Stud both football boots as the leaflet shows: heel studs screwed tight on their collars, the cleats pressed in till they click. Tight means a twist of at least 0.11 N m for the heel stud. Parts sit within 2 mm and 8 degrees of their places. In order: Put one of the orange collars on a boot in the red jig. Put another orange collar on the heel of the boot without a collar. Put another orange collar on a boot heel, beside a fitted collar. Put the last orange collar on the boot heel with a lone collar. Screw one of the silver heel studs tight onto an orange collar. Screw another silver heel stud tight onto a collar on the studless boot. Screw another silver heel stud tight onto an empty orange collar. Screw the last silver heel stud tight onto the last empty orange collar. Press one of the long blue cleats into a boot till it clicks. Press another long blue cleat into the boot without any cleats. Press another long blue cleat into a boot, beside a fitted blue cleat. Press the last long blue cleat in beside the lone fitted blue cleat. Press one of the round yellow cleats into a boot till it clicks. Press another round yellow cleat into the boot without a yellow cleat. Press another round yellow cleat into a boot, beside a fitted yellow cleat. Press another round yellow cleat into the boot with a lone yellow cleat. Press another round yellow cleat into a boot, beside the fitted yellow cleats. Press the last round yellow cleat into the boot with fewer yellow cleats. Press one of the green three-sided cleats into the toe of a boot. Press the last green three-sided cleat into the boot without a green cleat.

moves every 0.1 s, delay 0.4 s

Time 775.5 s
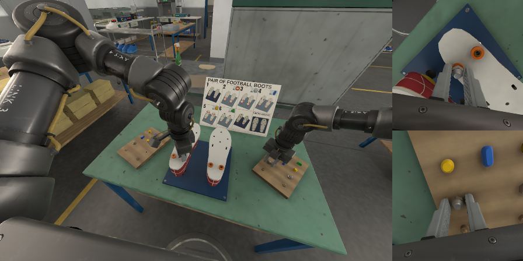C545 R588645338500600500565500424025e622545298 L484610324500600500461500592015e429516334

L500500500500562500500
L500500500500566500500
L500500500500566500500e501496498
L500500500500566500500
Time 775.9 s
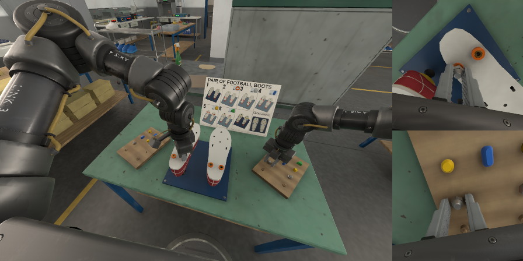C545 R588645338500600500565500424025e622545298 L484610324500600500478500598015e429516334

L500500500500565500500
L500500500500566500500e501496499
L500500500500566500500
L500500501501566500500
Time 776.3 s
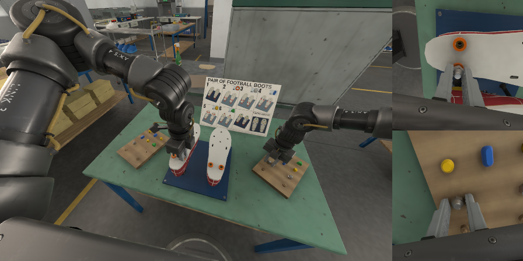C545 R588645338500600500565500424025e622545298 L484610324500600500560500580015e429514333

L500500501501565500500
L500500501500565500500e501496498
L500500501500566500500
L501500501500566500500
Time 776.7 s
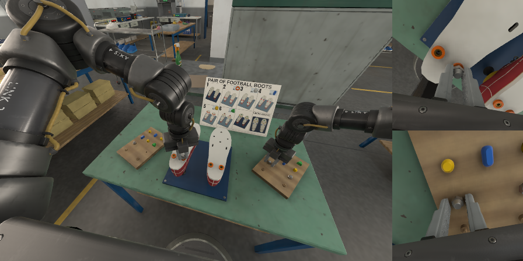C545 R588645338500600500565500424025e622546298 L484610324500600500600500505015e430513333

L501500500500566499500e500496498
L501500500500566499500
L501500500500565500500
L501500500500566500500
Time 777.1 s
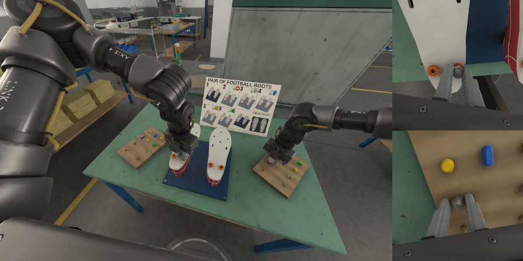C545 R588645338500600500565500424025e622546298 L484610324500600500569500427015e430512332

L501500500500566499500e500496498
L501500500500566499500
L501500500500566500500
L501500500500566500500
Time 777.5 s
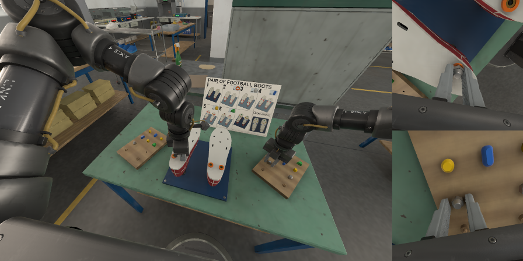C545 R588645338500600500565500424025e622545298 L484610324500600500489500401015e431511332

L501500500500566500500e501496498
L501500500500563500500
L500500500500543500500
hold
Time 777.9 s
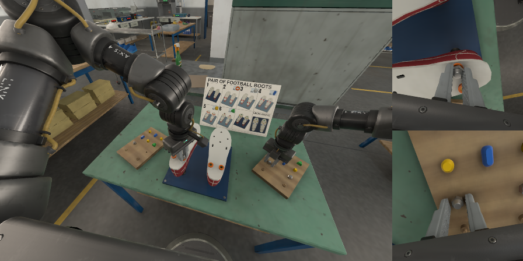C545 R588645338500600500565500424025e622546298 L484610324500600500417500445015e431510331

hold
hold
hold
hold
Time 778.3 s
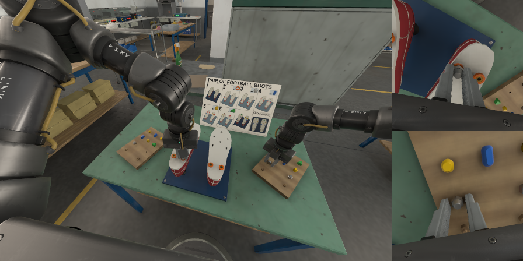C545 R588645338500600500565500424025e622545298 L484610324500600500401500511015e431509331

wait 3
L500500499500500500510
L500500499500500500509
hold
hold
L499500500500487500500
L499500500500464500500
L500500500500444500500e499501501
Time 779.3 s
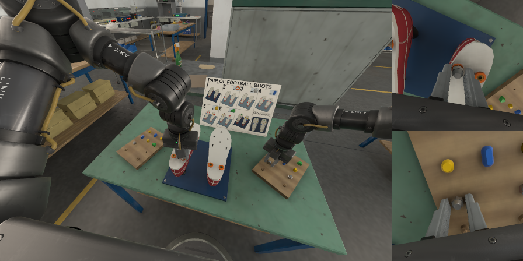C545 R588645338500600500565500424025e622545298 L484610324500600500401500511024e431509331

L500500500500436500500
L500500500500434500500
L500500500500435500500e498502501
L500500500500435500500
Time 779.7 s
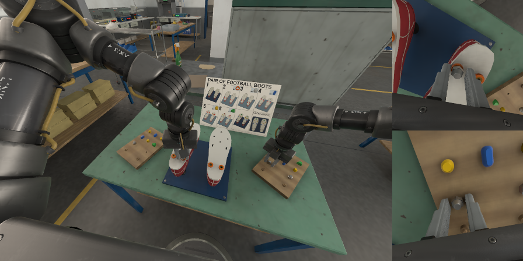C545 R588645338500600500565500424025e622545298 L484610324500600500401500483024e431510331

L500499500500435500500
L500499500500435500500e499502501
L500500500500434500500
L500500500500434500500
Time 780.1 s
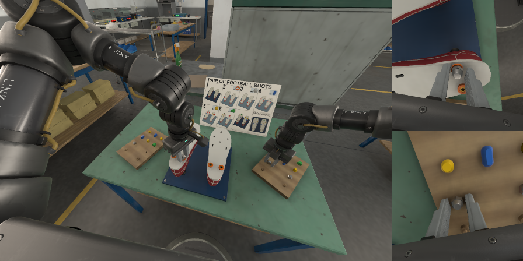C545 R588645338500600500565500424025e622545298 L484610324500600500450500413024e430511331

L500500499500434500500e499503501
L500500500500435500500
L500500500500434500500
L500500500500434500500e500502501
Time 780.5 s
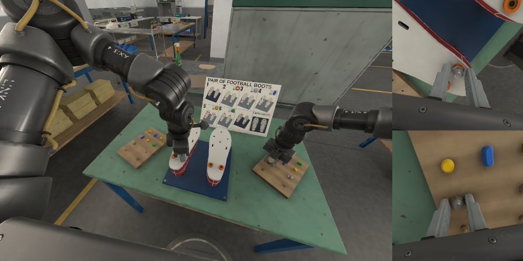C545 R588645338500600500565500424025e622545298 L484610324500600500534500406024e430512332

L500500500500434500500
L500500500500434500500
L500500499500434500500e500502501
L499500500500434500500
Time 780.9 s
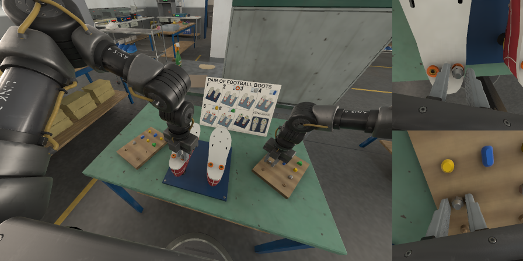C545 R588645338500600500565500424025e622545298 L484610324500600500594500465024e429513333

L499500500500434500500
L500500500499434500500e499503501
L500500499499435500500
L500500500500435500500
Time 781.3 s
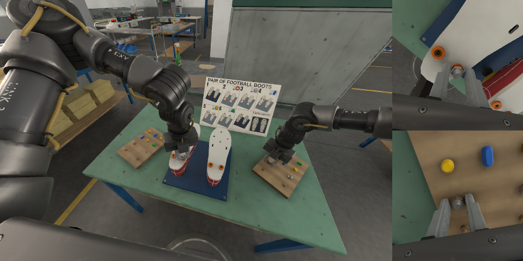C545 R588645338500600500565500424025e622545298 L484610324500600500587500550024e429514333

L500500499500434500500e500502501
L500500500500448500476
L500500500500471500500
hold
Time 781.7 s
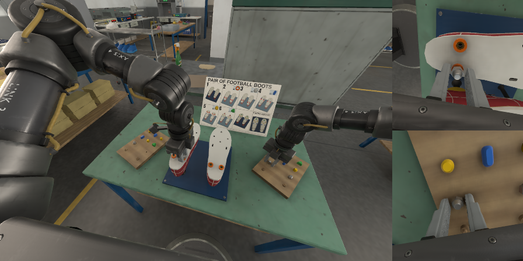C545 R588645338500600500565500424025e622545298 L484610324500600500518500598024e429515334

hold
hold
L500500500500500500500
L500500500500513500500
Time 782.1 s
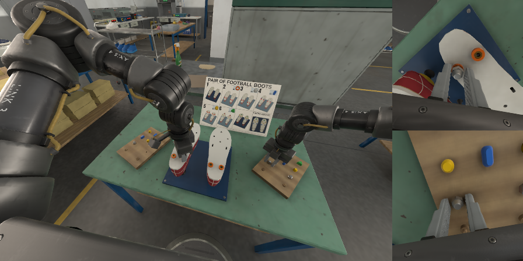C545 R588645338500600500565500424025e622545298 L484610324500600500461500592015e429516334

L500500500500536500500
L500500500500556500500
L500500500500563500500e501495498
L500500500501565500500
L500500500501565500500
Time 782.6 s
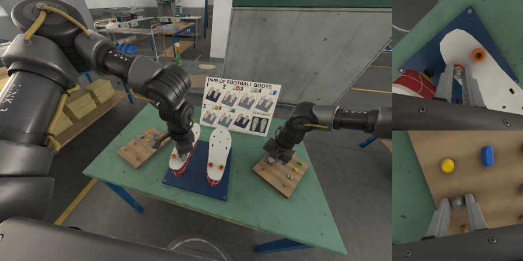C545 R588645338500600500565500424025e622545298 L484610324500600500471500596015e429516334

L500500500500566500500
L500500500500565500500e501496498
L500500500500566500500
L500500499500566500500
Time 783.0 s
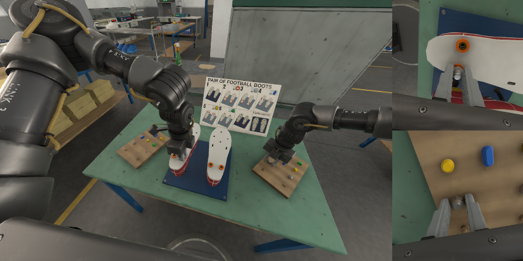C545 R588645338500600500565500424025e622545298 L484610324500600500551500586015e429515333

L500500499500566500500e500496499
L500500499500565500500
L500500499500566500500
L499500499500565500500e499497499
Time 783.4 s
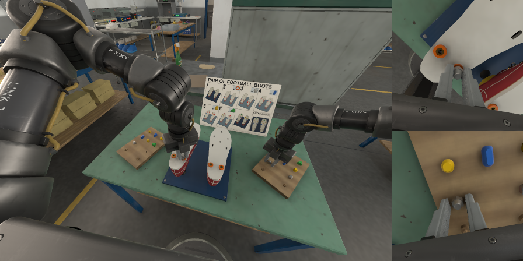C545 R588645338500600500565500424025e622545298 L484610324500600500599500516015e429513333

L499500500500565500500
L499500500500565500500
L499500500500565500500e501496498
L499500500500566500500
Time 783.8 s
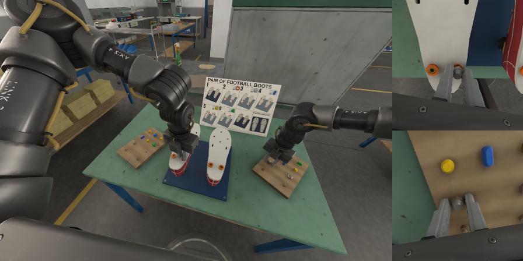C545 R588645338500600500565500424025e622545298 L484610324500600500576500435015e430513332

L499500500500565500500
L499500500500566500500e501496498
L499500500500565500500
L499500500500566500500
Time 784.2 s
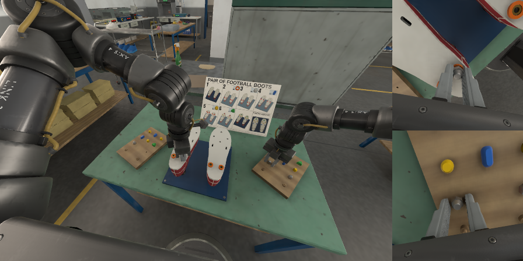C545 R588645338500600500565500424025e622545298 L484610324500600500499500400015e430511332

L499500500500566500500
L499500500501566500500e502496498
L499500500501553500510
L500500500500530500509
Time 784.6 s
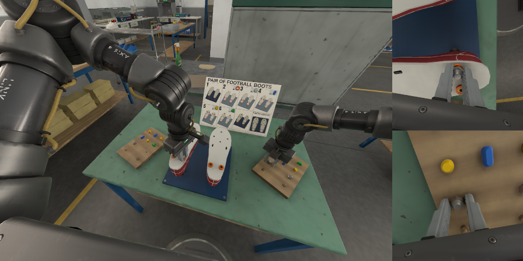C545 R588645338500600500565500424025e622545298 L484611324500600500423500436015e430510331

hold
hold
L500499500500487500500
L500499500500464500500
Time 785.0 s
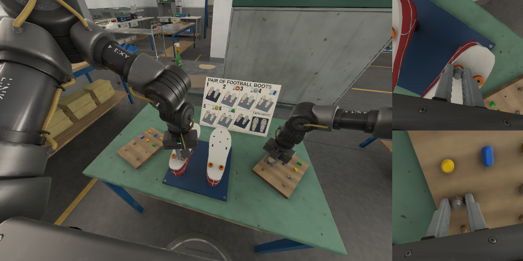C545 R588645338500600500565500424025e622545298 L484611324500600500400500508015e431510331

L500500500500444500500e499501500
L500500500500435500500
L500500500500435500500
L500500500500435500500e499502502
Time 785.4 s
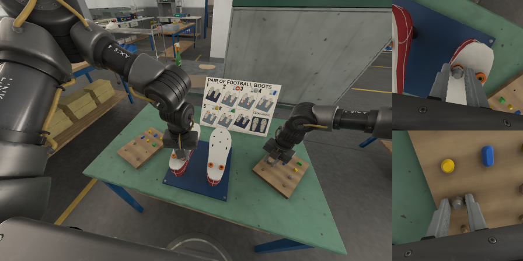C545 R588645338500600500565500424025e622545298 L484610324500600500400500501024e431510331

L500500500500434500500
L499500500500434500500
L500500500500434500500e499503501
L500500500500434500500
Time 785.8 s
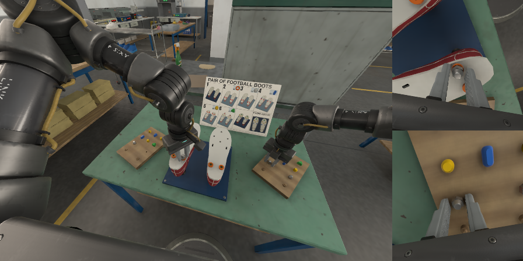C545 R588645338500600500565500424025e622545298 L484610324500600500432500427024e430511331

L500500500500434500500
L500500499500434500500e499502501
L500500499500434500500
L500499500500435500500
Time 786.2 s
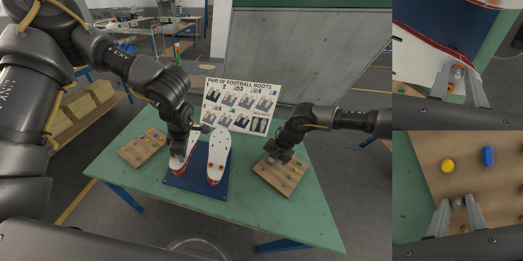C545 R588645338500600500565500424025e622545298 L484611324500600500512500401024e430512332

L500500500500435500500e499502501
L500500500500434500500
L500500500500435500500
L500500500500434500500e499502502
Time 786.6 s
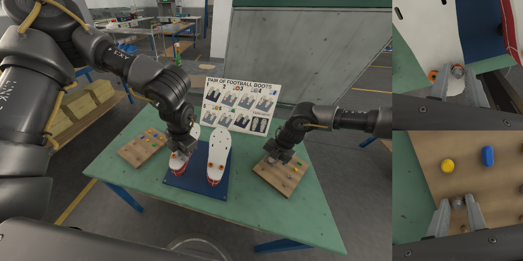C545 R588645338500600500565500424025e622545298 L484610324500600500584500446024e430513333

L499500500500434500500
L499500500499435500500
L500500499499434500500e499503501
L500500500500434500500
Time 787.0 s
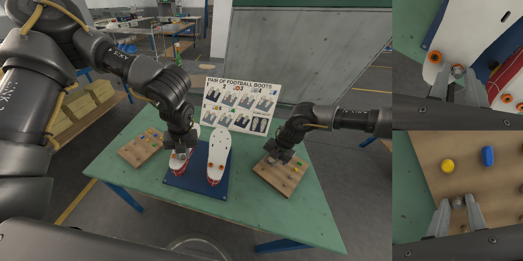C545 R588645338500600500565500424025e622545298 L484610324500600500596500530024e429514333

L500500500500434500500
L500500500500434500500e499502501
L500500500500447500500
L500500500500470500500
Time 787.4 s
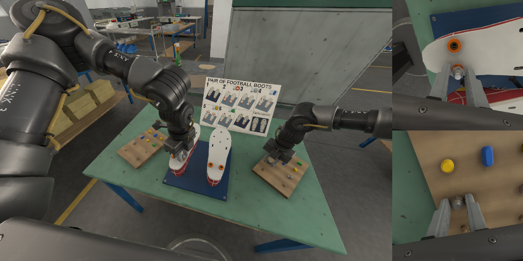C545 R588645338500600500565500424025e622545298 L484610324500600500539500592024e429515333

hold
hold
hold
L500499500500500500476
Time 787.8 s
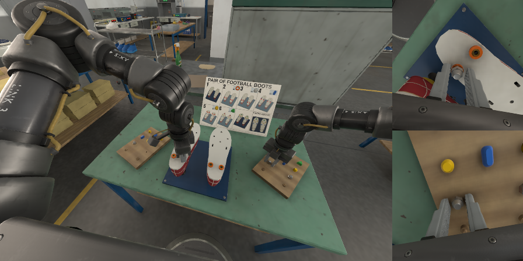C545 R588645338500600500565500424025e622545298 L484610324500600500464500593024e429516334

hold
hold
L500500499
hold
hold
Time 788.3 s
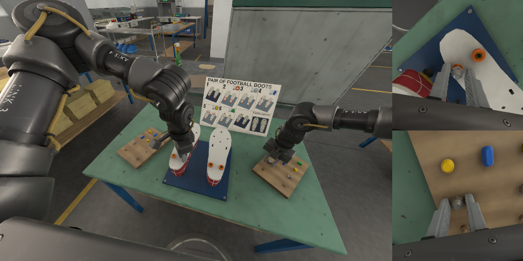C545 R588645338500600500565500424025e622545298 L484610324500600500460500592024e429516334

L500500500500513500500
L500500500500537500500
L500500500500556500500e501497499
L500500500500564500500
L500500500500565500500
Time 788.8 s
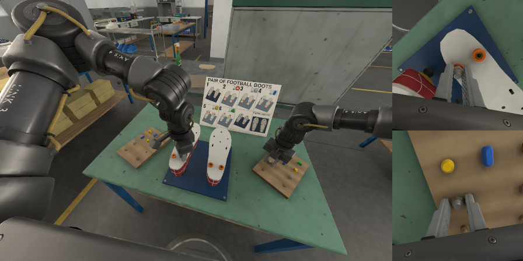C545 R588645338500600500565500424025e622545298 L484610324500600500461500592015e429516334

L500500500500566500500e501496498
L500500500501565500500
L500500500501566500500
L500500500500566500500e501497499
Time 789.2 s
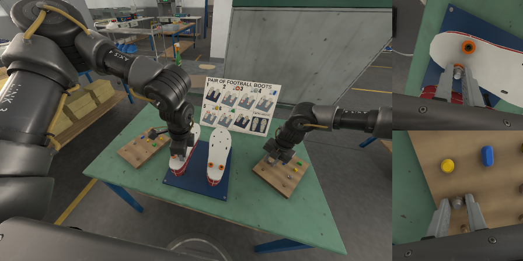C545 R588645338500600500565500424025e622545298 L484610324500600500531500595015e429515334

L500500500500566500500
L500500500500566500500
L500500500500566500500e501497498
L500500500500565500500
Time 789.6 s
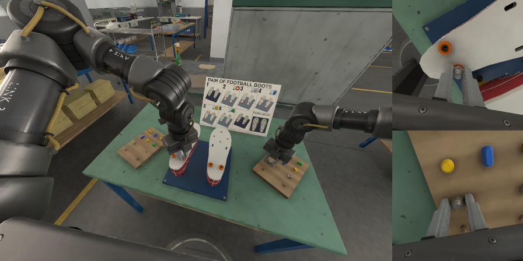C545 R588645338500600500565500424025e622545298 L484610324500600500593500538015e429514333

L499500500500566500500
L499500500500565500500e500496499
L499500500500566500500
L499500500500566500500
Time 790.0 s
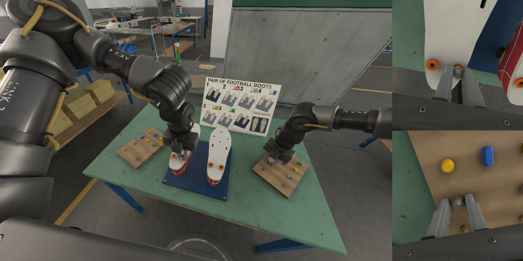C545 R588645338500600500565500424025e622545298 L484610324500600500588500453015e430513332

L499500500500566500500e501497498
L499500500500565500500
L499500500500566500500
L499500500500566500500e501496498
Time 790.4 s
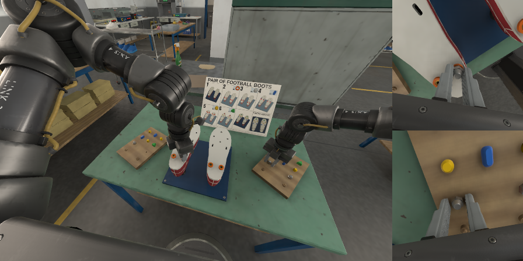C545 R588645338500600500565500424025e622545298 L484611324500600500520500402015e430512332

L499500500500566500500
L499500500500566500500
L500500500500566500500e502496498
L500500500500553500510
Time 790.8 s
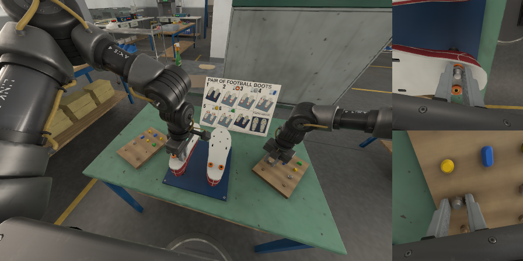C545 R588645338500600500565500424025e622545298 L484610324500600500438500421015e430511332

L500500500500530500509
hold
hold
L500500500500487500500
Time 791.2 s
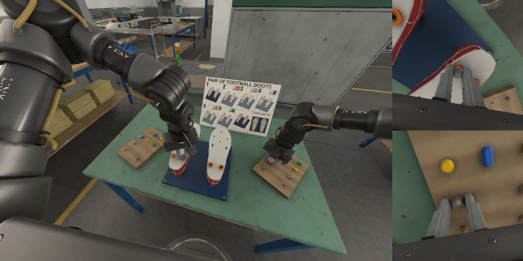C545 R588645338500600500565500424025e622545298 L484611324500600500400500496015e431509331

L499500500500464500500
L499500500500444500500e499502501
L500500500500435500500
L500500500500434500500
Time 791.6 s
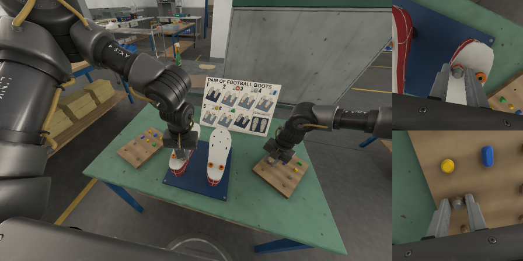C545 R588645338500600500565500424025e622545298 L484611324500600500401500511024e431509331

L500500499500434500500e499503501
L500500500500434500500
L500500500500434500500
L500500500500434500500e499502501
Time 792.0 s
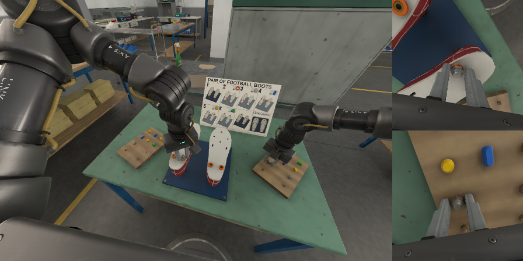C545 R588645338500600500565500424025e622545298 L484611324500600500418500443024e431511331

L500500500500435500500
L500500500500435500500
L500500499500435500500
L500500500500435500500e500501501
